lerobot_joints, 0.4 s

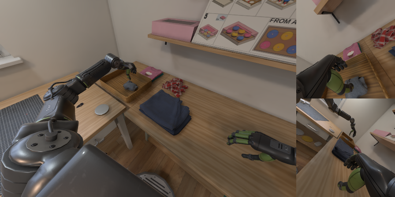R joints 18 69 -20 116 111 -59 -51, 389 -221 994, 10 29 -95, 27 91 31, 52, tips 15 13 124, 21 80 125, 4 81 126, -12 81 122, -28 82 109. L joints 53 63 -43 81 61 -53 14, 608 459 1015, 21 1 -98, -98 -4 -21, 55, tips 15 -12 124, 21 -82 126, 4 -82 125, -12 -82 122, -28 -84 109. Torso joints 462. Base. Head 29 46. Camera 93 39 1432, 61 33 -72, 48 -88 0
{"right_j1.pos": 18.4, "right_j2.pos": 68.7, "right_j3.pos": -19.7, "right_j4.pos": 115.5, "right_j5.pos": 111.2, "right_j6.pos": -58.7, "right_j7.pos": -50.9, "right_grip.pos": 54, "right_thumb_x.pos": 14.8, "right_thumb_y.pos": 13.1, "right_thumb_z.pos": 124.5, "right_index_x.pos": 21.3, "right_index_y.pos": 80.2, "right_index_z.pos": 125.4, "right_middle_x.pos": 3.7, "right_middle_y.pos": 80.6, "right_middle_z.pos": 125.6, "right_ring_x.pos": -12.4, "right_ring_y.pos": 81.0, "right_ring_z.pos": 121.8, "right_little_x.pos": -27.8, "right_little_y.pos": 82.5, "right_little_z.pos": 109.0, "left_j1.pos": 53.3, "left_j2.pos": 62.9, "left_j3.pos": -42.6, "left_j4.pos": 80.6, "left_j5.pos": 60.7, "left_j6.pos": -52.6, "left_j7.pos": 14.1, "left_grip.pos": 57, "left_thumb_x.pos": 15.0, "left_thumb_y.pos": -12.1, "left_thumb_z.pos": 124.2, "left_index_x.pos": 20.8, "left_index_y.pos": -81.6, "left_index_z.pos": 125.6, "left_middle_x.pos": 4.0, "left_middle_y.pos": -81.8, "left_middle_z.pos": 125.1, "left_ring_x.pos": -12.3, "left_ring_y.pos": -81.8, "left_ring_z.pos": 121.6, "left_little_x.pos": -27.5, "left_little_y.pos": -84.0, "left_little_z.pos": 109.2, "t1.pos": 462.1, "forward.pos": 0.0, "left.pos": 0.0, "turn_left.pos": 0.0, "pan.pos": 28.7, "tilt.pos": 45.8}

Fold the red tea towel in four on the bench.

{"right_j1.pos": 19.0, "right_j2.pos": 68.3, "right_j3.pos": -20.1, "right_j4.pos": 115.2, "right_j5.pos": 110.9, "right_j6.pos": -59.0, "right_j7.pos": -50.7, "right_grip.pos": 54, "right_thumb_x.pos": 15.5, "right_thumb_y.pos": 13.3, "right_thumb_z.pos": 124.8, "right_index_x.pos": 21.7, "right_index_y.pos": 79.9, "right_index_z.pos": 125.9, "right_middle_x.pos": 3.7, "right_middle_y.pos": 80.8, "right_middle_z.pos": 125.7, "right_ring_x.pos": -12.1, "right_ring_y.pos": 81.1, "right_ring_z.pos": 121.7, "right_little_x.pos": -28.0, "right_little_y.pos": 81.9, "right_little_z.pos": 109.5, "left_j1.pos": 53.4, "left_j2.pos": 62.5, "left_j3.pos": -42.7, "left_j4.pos": 79.9, "left_j5.pos": 60.8, "left_j6.pos": -52.4, "left_j7.pos": 13.8, "left_grip.pos": 57, "left_thumb_x.pos": 14.8, "left_thumb_y.pos": -11.5, "left_thumb_z.pos": 123.7, "left_index_x.pos": 20.8, "left_index_y.pos": -81.5, "left_index_z.pos": 124.8, "left_middle_x.pos": 4.2, "left_middle_y.pos": -82.6, "left_middle_z.pos": 124.6, "left_ring_x.pos": -12.2, "left_ring_y.pos": -81.9, "left_ring_z.pos": 121.5, "left_little_x.pos": -27.4, "left_little_y.pos": -83.4, "left_little_z.pos": 109.0, "t1.pos": 462.1, "forward.pos": 6.8, "left.pos": 1.6, "turn_left.pos": 2.1, "pan.pos": 28.7, "tilt.pos": 45.8}
